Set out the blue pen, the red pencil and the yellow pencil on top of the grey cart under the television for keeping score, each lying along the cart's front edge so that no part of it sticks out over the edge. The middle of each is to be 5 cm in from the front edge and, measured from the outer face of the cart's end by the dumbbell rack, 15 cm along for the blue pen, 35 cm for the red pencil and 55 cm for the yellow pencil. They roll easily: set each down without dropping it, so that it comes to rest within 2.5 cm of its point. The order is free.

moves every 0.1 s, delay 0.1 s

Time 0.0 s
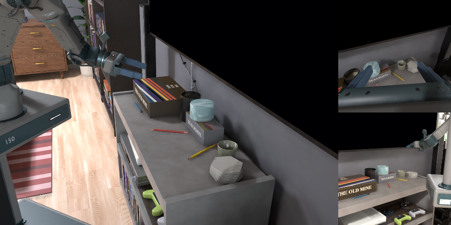C525 R481585520596529498498500400110e411510456

hold
R502503500500499501500
R506508500500497503485
R514517499500494506500
R522527498500490509486
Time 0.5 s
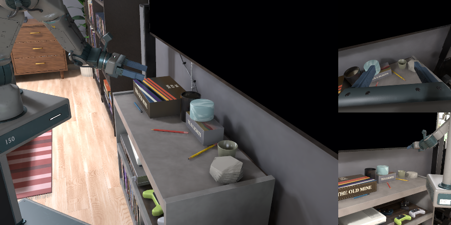C525 R484589520594533502502500400095e412512453

R530536498499486512500
R534542499498484514485
R537546499498483515500
R537547498497483516486
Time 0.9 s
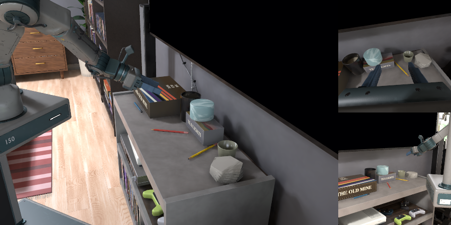C525 R499606520584551520524499403066e416522447

R537547498496484515500
R537547499495484514485
R537548499494484514500
R537548498494484513493
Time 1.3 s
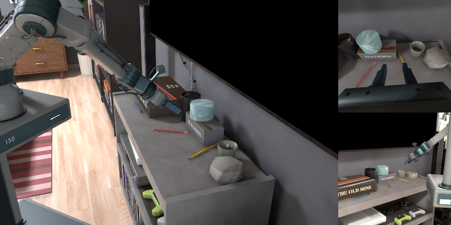C525 R515627519564569533546500411037e427528456

R538547499494485512500
R538546498493487511500
R535543499493488509500e534534556
R532542499493490507500e528544540
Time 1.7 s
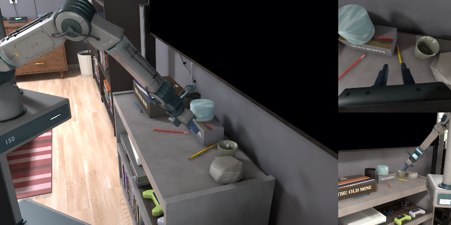C525 R532649519543582537565500424030e443538481

R526538498495493505500e522545528
R521532500497496503500e515540518
R514523500
R508515499
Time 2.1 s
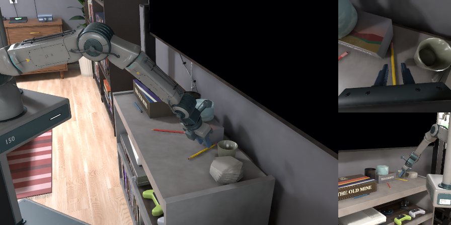C525 R540661519537585536569500428030e450555490

R504508499
hold
hold
hold
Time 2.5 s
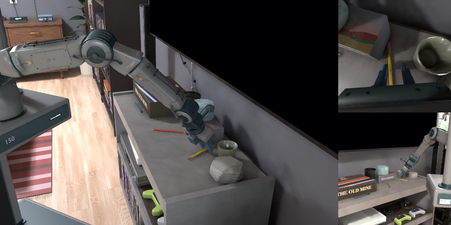C525 R541663519538585536569500428030e451558490

R499500500
R497501502
R496501503
R496501503
R496501503
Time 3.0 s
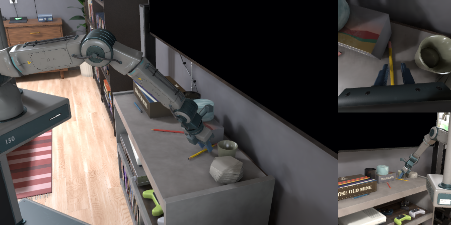C525 R540663520538585536569500428030e450557490

R495501504
R496502503
R499504501
R500506500
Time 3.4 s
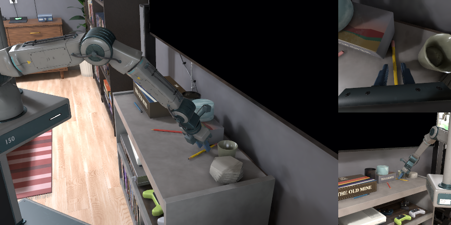C525 R538664521538585536569500428030e450557490

R500506500
R500506500
R500500500
hold
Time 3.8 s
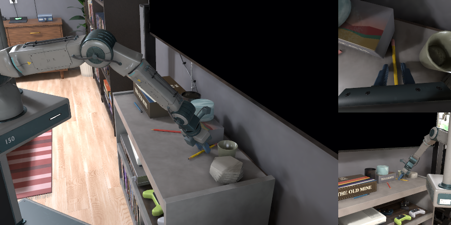C525 R538666521538585536569500428030e451558490

hold
hold
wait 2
R500500500500500500470
R500500499
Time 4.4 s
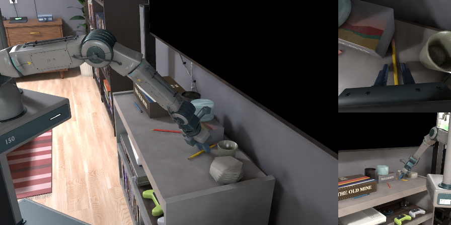C525 R538666521538585536569500428030e451558490

hold
hold
hold
R500496500
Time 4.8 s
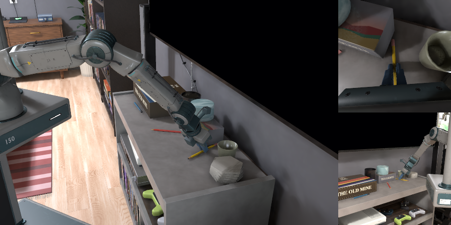C525 R538666521538585536569500428007e451558490

R500489499
R501480497
R501474495
R501479495
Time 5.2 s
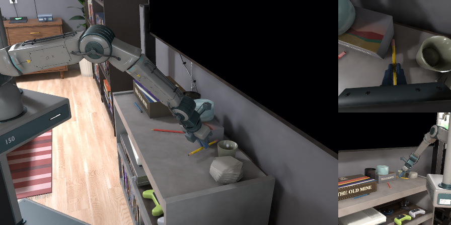C525 R539658520538585536569500428007e449552490

R501489497
hold
hold
R500499500
R500493499
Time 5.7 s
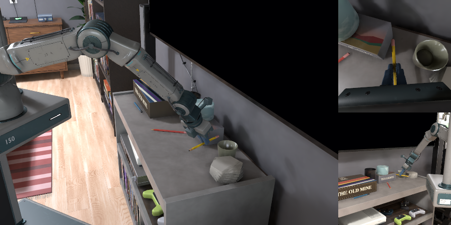C525 R539656519538585536569500428007e449550490

R500485499
R497471499500499500500
R492460501500496500500
R482456509500488500500
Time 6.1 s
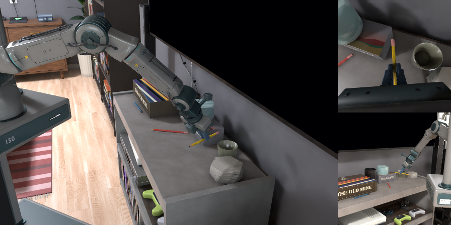C525 R538647519538585537570500428007e446541490

R471461519500479501500
R464473527500473501500
R460483532500470501500
R458492535500470501500
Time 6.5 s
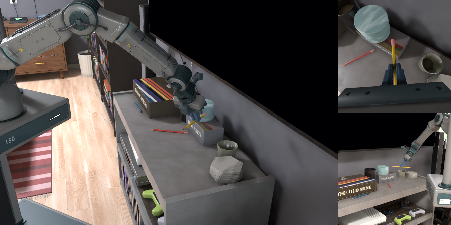C525 R525632527524585546589500454007e440530488

R457497536500471500500
R456502538501472500500
R455504539500473501500
R454508539500475501500e501500509
